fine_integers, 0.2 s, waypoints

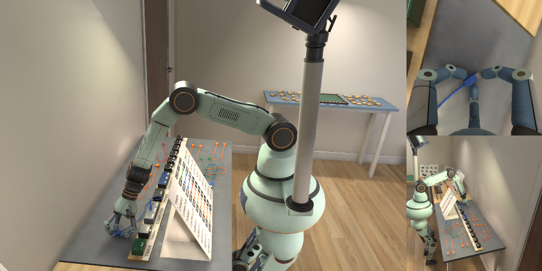R 579 183 7, 27 40 -87, 96 -18 22, 30, tips 0 -23 133, 20 11 133, -20 11 132. Base. Camera 207 1064 843, 5 -91 -41, -100 -8 4
57908,18346,728,-21995,-19248,-7361,2990,0,-2303,13254,2025,1098,13281,-1969,1146,13217,0,0,0

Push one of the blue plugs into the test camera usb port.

57909,18344,625,-22107,-19279,-7365,3045,0,-2314,13304,2053,1106,13295,-1932,1182,13258,22,7,3
